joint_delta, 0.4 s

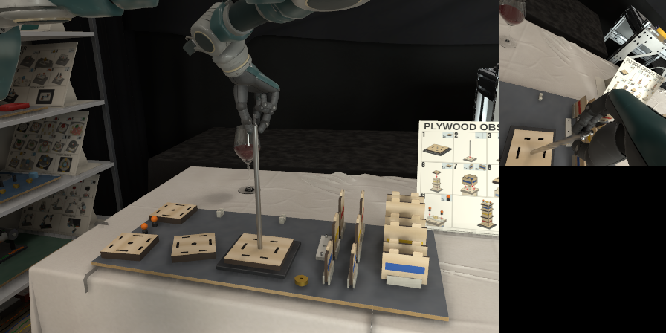R joints 92 76 -104 127 46 -74 86, 470 -288 328, -2 1 -100, 91 -42 -2, 8, tips 12 34 124, 23 54 124, 7 60 126, -10 41 58, -22 40 53. Torso joints 808. Base. Camera -344 -565 498, 90 32 -29, 32 -95 -5

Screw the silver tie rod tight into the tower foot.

R495580510457640749060502t500500500i500502500m500502500r500500500l501500499 B500500500
